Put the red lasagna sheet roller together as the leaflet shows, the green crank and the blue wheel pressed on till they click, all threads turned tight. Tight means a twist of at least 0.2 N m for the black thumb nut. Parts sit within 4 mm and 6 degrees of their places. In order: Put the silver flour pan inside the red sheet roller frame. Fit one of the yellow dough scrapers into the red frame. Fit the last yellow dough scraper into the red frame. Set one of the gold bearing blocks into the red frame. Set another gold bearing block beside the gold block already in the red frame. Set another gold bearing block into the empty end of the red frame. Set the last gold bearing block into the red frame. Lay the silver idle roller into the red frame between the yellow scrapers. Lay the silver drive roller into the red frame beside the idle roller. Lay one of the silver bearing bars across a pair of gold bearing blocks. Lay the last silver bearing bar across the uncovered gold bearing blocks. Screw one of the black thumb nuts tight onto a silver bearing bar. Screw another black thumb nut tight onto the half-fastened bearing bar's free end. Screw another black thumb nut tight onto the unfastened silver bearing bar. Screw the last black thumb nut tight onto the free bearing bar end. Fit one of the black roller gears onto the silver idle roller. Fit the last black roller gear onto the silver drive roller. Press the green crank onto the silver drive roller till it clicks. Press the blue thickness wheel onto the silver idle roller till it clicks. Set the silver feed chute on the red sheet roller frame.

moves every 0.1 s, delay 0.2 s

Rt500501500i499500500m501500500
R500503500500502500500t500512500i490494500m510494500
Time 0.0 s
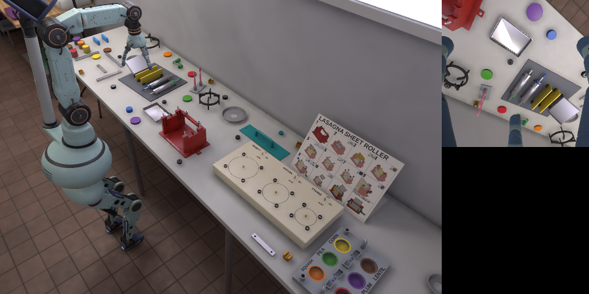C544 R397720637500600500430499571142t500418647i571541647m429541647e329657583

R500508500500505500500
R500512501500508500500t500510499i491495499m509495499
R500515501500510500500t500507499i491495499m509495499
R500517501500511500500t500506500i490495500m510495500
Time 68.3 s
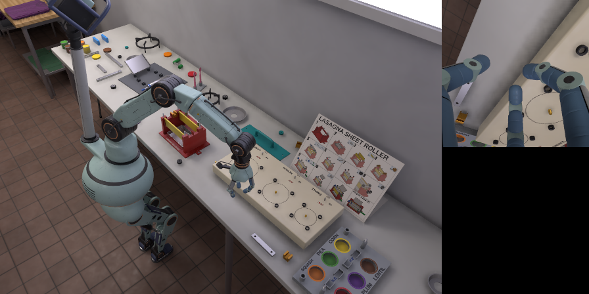C544 R518778477500600500574500568038t500459647i516509647m483510647e449688522

B496461500
B496461500
B496461500
B497463500
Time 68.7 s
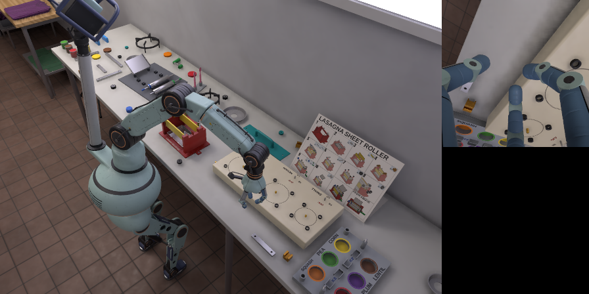C544 R529778463500600500574500567038t500459647i516509647m483510647e460688508

B497464499
B497464499
B497465500
B497466500
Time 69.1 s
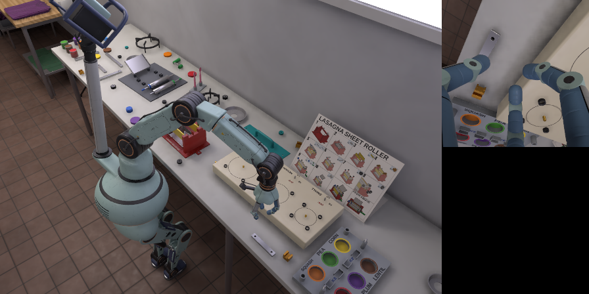C544 R539778450500600500574500567038t500459647i516509647m483510647e470688495

B497468500
B497470500
B497472500
B497474500
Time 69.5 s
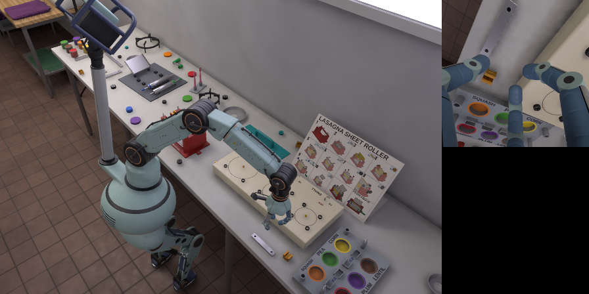C544 R549778439500600500574500567038t500459647i516509647m483510647e480688483

B498476500
B498478500
B498481500
B499483500
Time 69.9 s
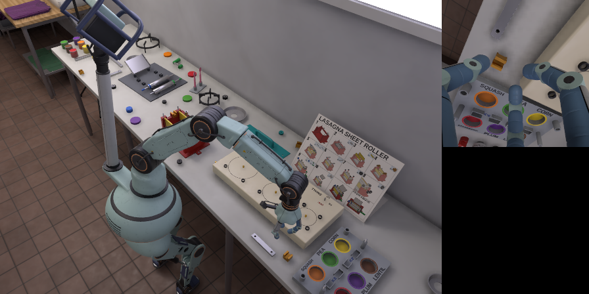C544 R556778429500600500574500567038t500459647i516509647m483510647e487688474

B499485499
B499488499
B499491500
B499494500
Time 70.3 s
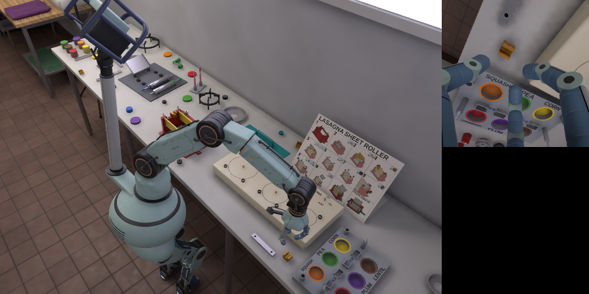C544 R561778423500600500574500567038t500459647i516509647m483510647e492688468

B499496500
hold
hold
hold
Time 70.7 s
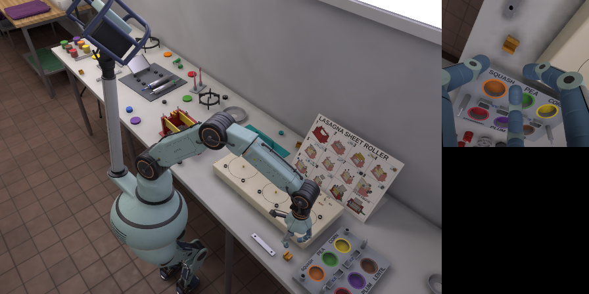C544 R563778421500600500574500567038t500459647i516509647m483510647e494688466

R501507501
R502515501
R502523501
R501527502500501500500
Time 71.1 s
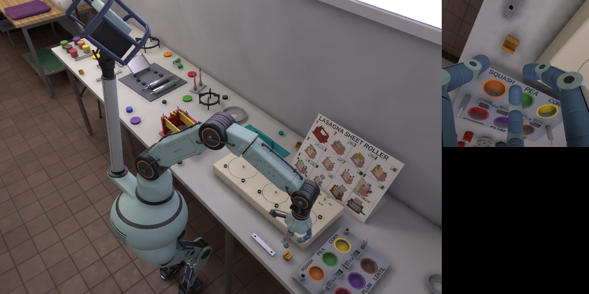C544 R563779421500600500574500567038t500459647i516509647m483510647e494688466

R501533502
R500536501
R500534500
R499529499
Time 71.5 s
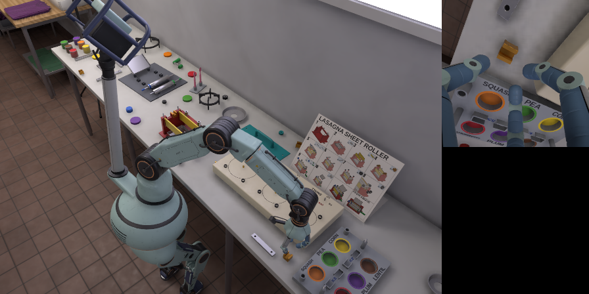C544 R564791421500600500575500566038t500459647i516509647m483510647e498692464

R499521500
R500516500
R500509500
hold
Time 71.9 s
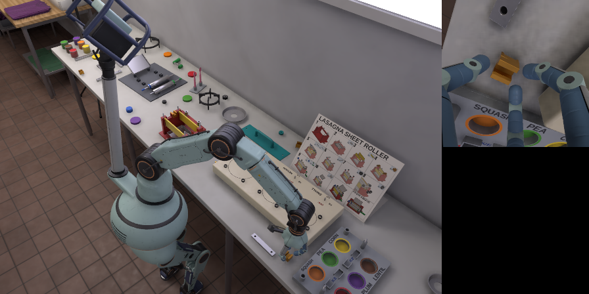C544 R564804421500600500575500566038t500459647i516509647m483510647e501697462

hold
Rt500506500i497499500m502498500
Rt500503501
Rt500503501i497499500m503498500
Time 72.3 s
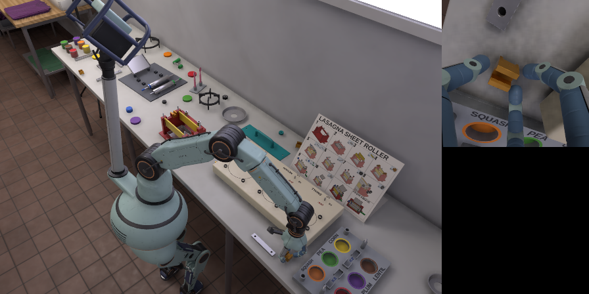C544 R564806421500600500575500566037t500459647i516509647m483510647e502699462

Rt500503501i498498500m503499500
Rt500504501i498498500m503499500
Rt500505501i497498500m503499500
Rt500505500m503498500
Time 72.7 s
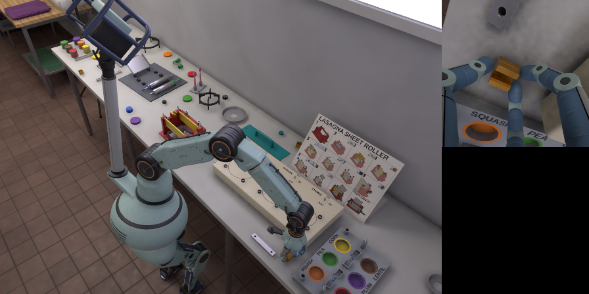C544 R564806421500600500575500566029t500464648i513508647m486508647e502698462

Rt500506500
Rt500507499i498498499
Ri497497499m503498499
Rm504496498
Ri496495498m504495497
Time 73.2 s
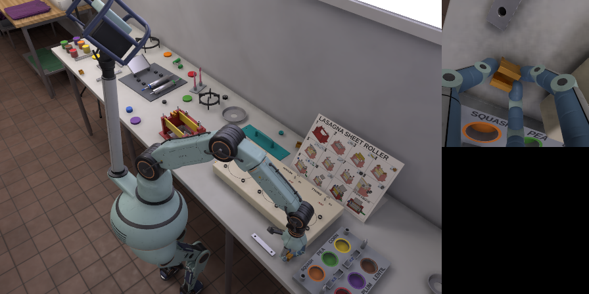C544 R564806421500600500575500566023t500469649i511507647m489508648e502698462

R500497500i497494497m504494497
R500483500500499500500m503494497
R500467500500498500500
R501454500500496500500
R501449500500493500500
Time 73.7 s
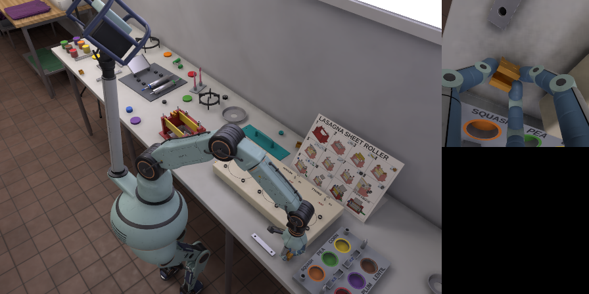C544 R564803421500600500574500567021t500468649i510506647m490506646e501697463

R500447501500492500500
R498447504500491501500
R493451512500491501500
R488456522500492500500
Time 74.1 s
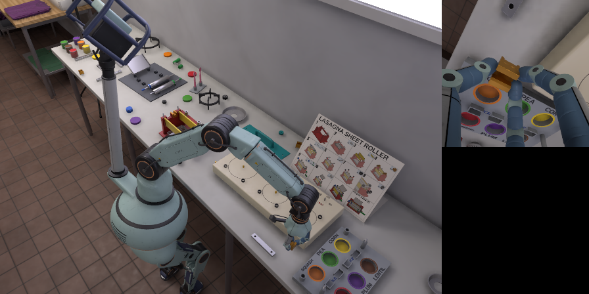C544 R564782422500600500568500573020t500468649i510505646m490505646e495689466

R483465533500492500500
R479475540500491501500
R476484544501491501500
R475491546501491500500
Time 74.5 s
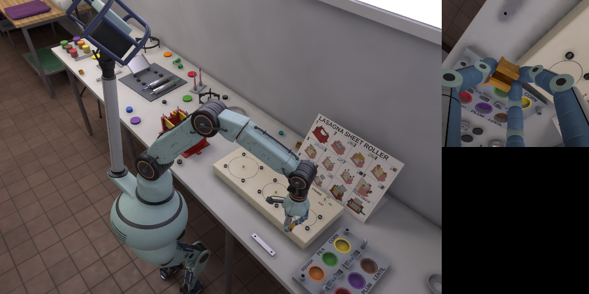C544 R559763431501600499558500581020t500468649i510505646m490505646e486678474

R475496547500492500500
R475498547500492501500
R475499547501491501500
R475500547501491501500
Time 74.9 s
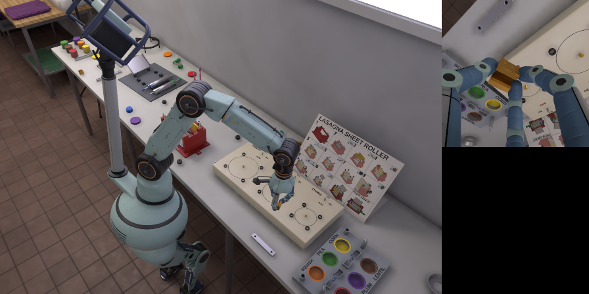C544 R548758451501600499547500588020t500468649i510505646m490505646e474668486

R475500547500492501500
R475499547500492500500
R475499547501491500500
R475500547501491500500
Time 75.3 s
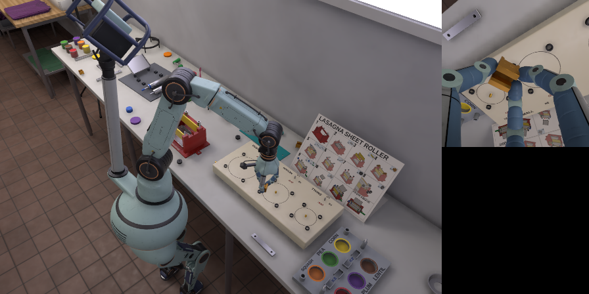C544 R538758472500600499535501594020t500468649i510505646m490505646e461663496

R475500546501492501500
R475499547501492501500
R475499547501491500500
R474500547501491500500
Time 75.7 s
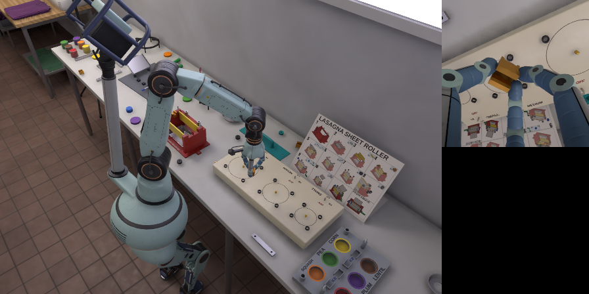C544 R527758493500600499522501598020t500468649i510505646m490505646e448659501

R474500547501491501500
R473499546501491501500
R472499545501492500500
R471500544501492500500
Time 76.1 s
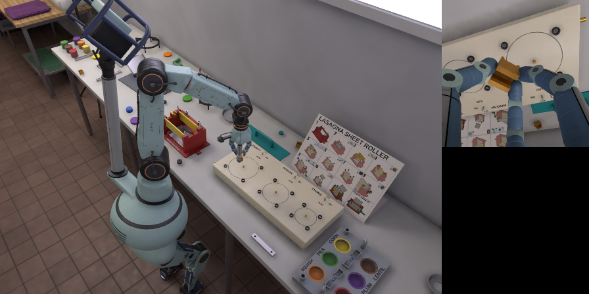C544 R515758514500600499509501600020t500468649i510505646m490505646e438658502

R470500545501491501500
R470500544501491501500
R469499543501492501500
R467499543501492501500
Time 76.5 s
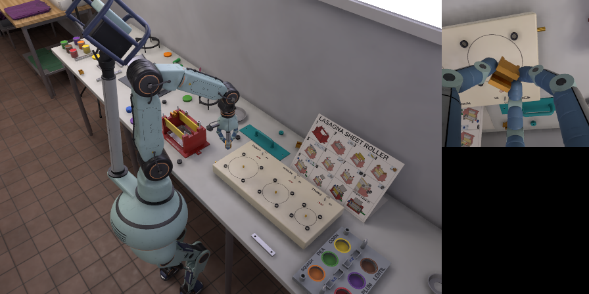C544 R503758533501600499496501600020t500468649i510505646m490505646e433657498

R466499542501491501500
R465500541501491500500
R464500540501492500500
R463500540501492501500
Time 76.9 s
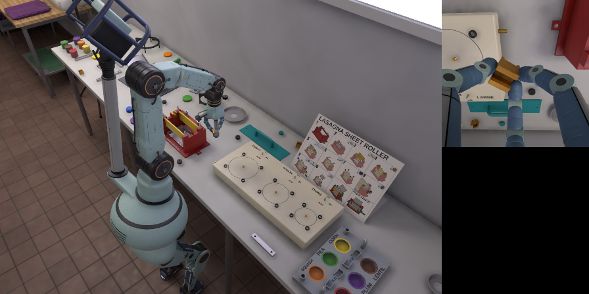C544 R488758552500600499483501598020t500468649i510505646m490505646e434657496

R462500538500491501500
R462499538500491501500
R460500538501491501500
R461500537501492501500
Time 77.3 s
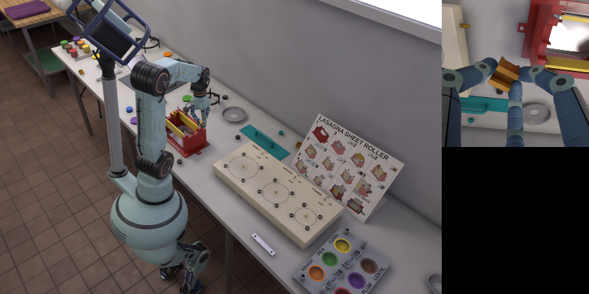C544 R473758569501600499470501595020t500468649i510505646m490505646e438658499

R460500537501492501500
R461501537501491501500
R461502537500491501500
R460504537500492501500
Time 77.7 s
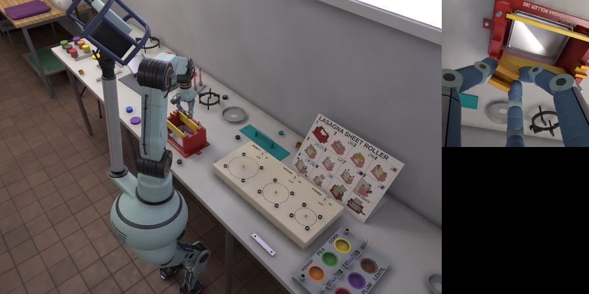C544 R455758585501600500458501591020t500468649i510505646m490505646e441659507

R460508537501492501500
R462514535501491501500
R468523530501491501500
R476530523500493501500
